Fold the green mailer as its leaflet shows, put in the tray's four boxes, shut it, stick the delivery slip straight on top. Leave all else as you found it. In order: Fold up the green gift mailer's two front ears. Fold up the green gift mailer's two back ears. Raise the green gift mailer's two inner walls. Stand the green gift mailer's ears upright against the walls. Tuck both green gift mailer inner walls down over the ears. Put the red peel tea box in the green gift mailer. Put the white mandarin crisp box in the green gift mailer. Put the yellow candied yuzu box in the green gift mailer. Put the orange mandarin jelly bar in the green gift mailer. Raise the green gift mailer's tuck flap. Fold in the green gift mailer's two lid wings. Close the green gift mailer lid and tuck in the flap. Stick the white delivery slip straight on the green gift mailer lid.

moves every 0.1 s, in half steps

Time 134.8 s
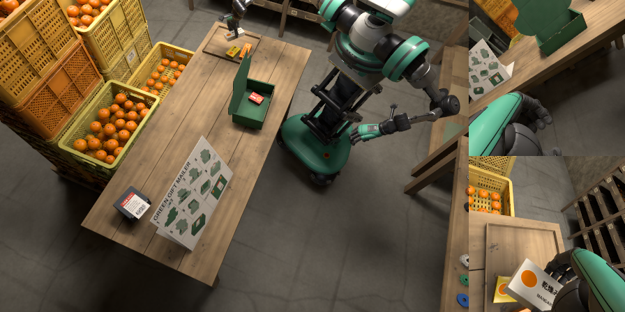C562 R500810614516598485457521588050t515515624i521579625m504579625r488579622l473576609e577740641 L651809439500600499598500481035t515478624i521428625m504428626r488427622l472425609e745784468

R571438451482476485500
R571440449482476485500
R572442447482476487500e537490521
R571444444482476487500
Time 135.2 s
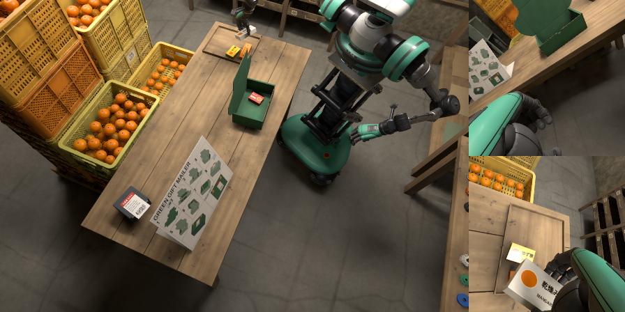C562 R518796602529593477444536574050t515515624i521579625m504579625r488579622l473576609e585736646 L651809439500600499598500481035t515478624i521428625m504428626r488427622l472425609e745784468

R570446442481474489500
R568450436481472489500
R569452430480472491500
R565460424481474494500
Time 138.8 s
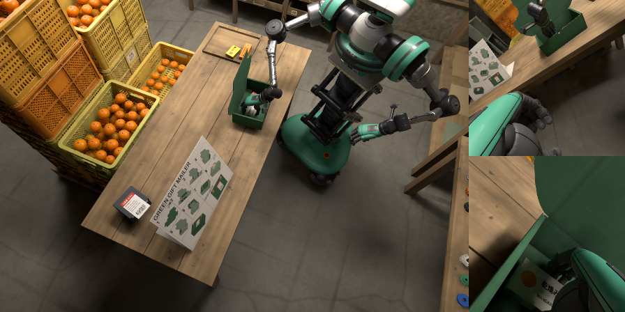C562 R524843499499600500405500531050t515515624i522579625m504579626r488579622l473576609e554773574 L651809439500600499598500481035t515478624i521428625m504428626r488427622l472425609e745784469

hold
hold
R500500500500500500500
hold
hold
hold
R500500500
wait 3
Rt501514498m499496499
R500502500t501507500i500497500m500498500r500499500
R500506500t500499500i500501500m501500500r500501500
Rm501501500l500501500
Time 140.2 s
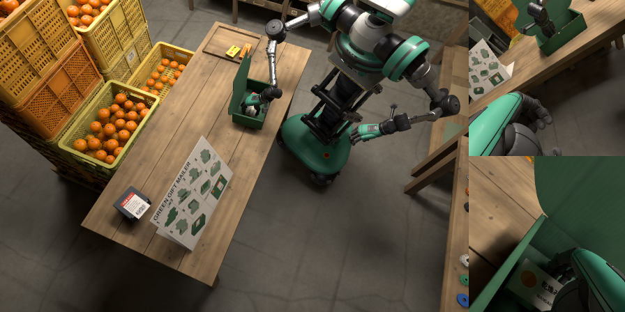C562 R524843499499600500405499531051t515513625i522580625m504580626r487579622l473576609e554773574 L651809439500600499598500481035t515478624i521428625m504428626r488427622l472425609e745784469

R502506501501502498500t500499500i500502500m500502500r500502500l500502500
Rt500499500i500502500m500502500r500503500l500503500
Rt500497500i500503500m500503500r500504500l500504500
R500500500t500492500i500508500m500508500r500508500l498516498
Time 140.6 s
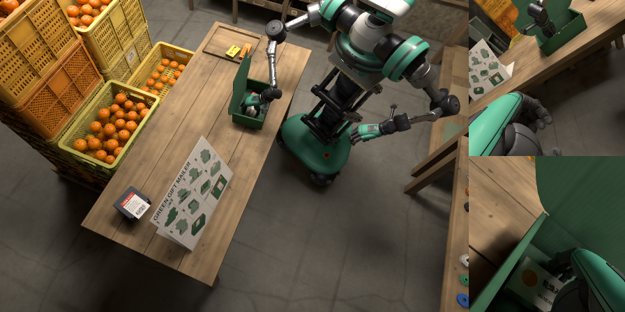C562 R525844499500600500405500532056t515511624i522583625m505582626r487583622l473579609e554773574 L651809439500600499598500481035t515478624i521428625m504428626r488427622l472425609e745784469

Rt500493500i499506500m499507500l500514498
Rm499504500l500508499
hold
hold
R500498500l500499501
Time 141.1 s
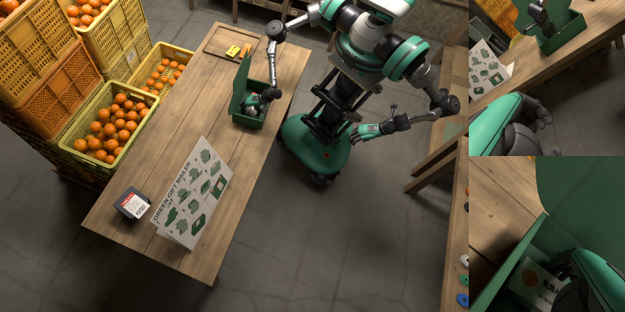C562 R525844499500600500405500532069t515505624i521589625m504589626r487589622l472592608e555773574 L651809439500600499598500481035t515478624i521428625m504428626r488427622l472425609e745784469

R500496500
hold
R500470500
R498426499
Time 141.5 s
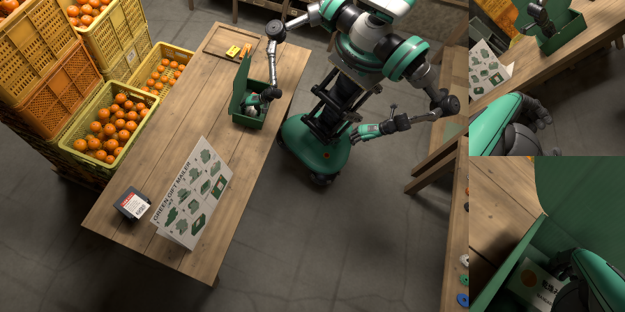C562 R525842499500600500405500532070t515504624i521589625m504589626r487589622l473591608e554772574 L651809439500600499598500481035t515478624i521428625m504428626r488427622l472425609e745784469

R501396503498500499500
R506394511497500497500e482458525
R515404529494504489500e484460541
R528416550489508480500e490466566
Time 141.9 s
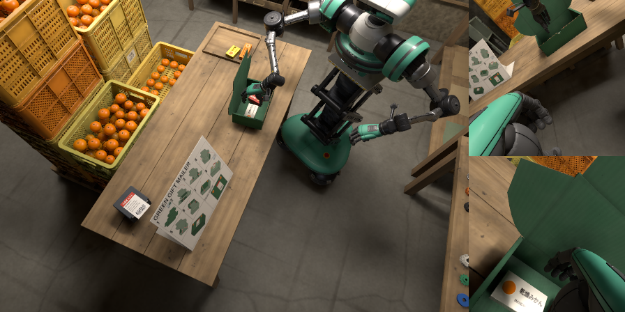C562 R526821502503600497406504533070t515504624i521589625m504589626r487589622l473591608e551764580 L651809439500600500598500481035t515478624i521428625m504428626r488427622l472425609e745784469

R537426569486512474500
R539430579485512471500
R539436584487510470500
R540440586489510471500
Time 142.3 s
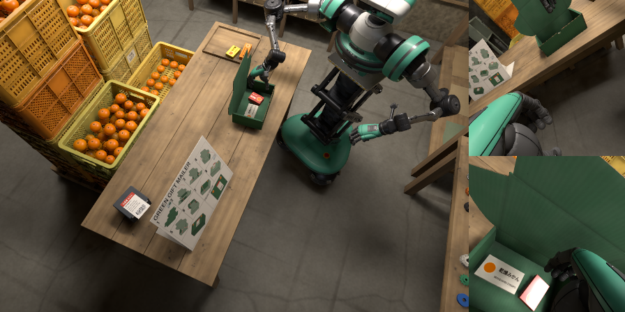C562 R535805517521597486411525538070t515504624i521589625m504589626r487589622l473591609e551759600 L651809439500600499598500481035t515478624i521428625m504428626r488427622l472425609e745783469

R539446588490510474500
R535452593489508475500
R530462599492508479500
R527472605496506480500
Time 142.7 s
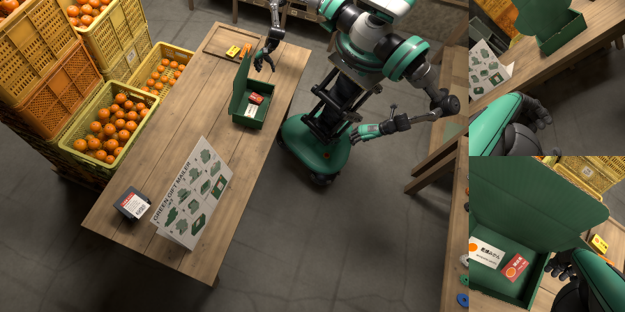C562 R543795536535591476419542541070t515504624i521589625m504589626r487589622l473591609e559751621 L651809439500600500598500481035t515478624i521428625m504428626r488427622l472425609e745783469

R519484608498504484500
R510496610500504489500
R499510609502502495500
R487522606506500501500e580458560
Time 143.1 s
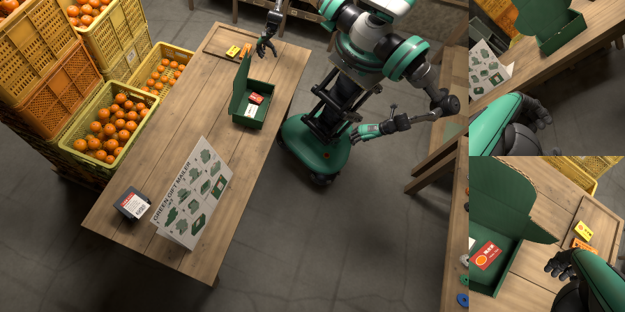C562 R546794558541587475424549543070t515504624i521589625m504589626r487589622l473591609e576739640 L651809439500600500598500481035t515478624i521428625m504428626r488427622l472425609e745783469

R475532599510500507500
R465540592512500512500
R457548586513498515500
R450550581514498517500
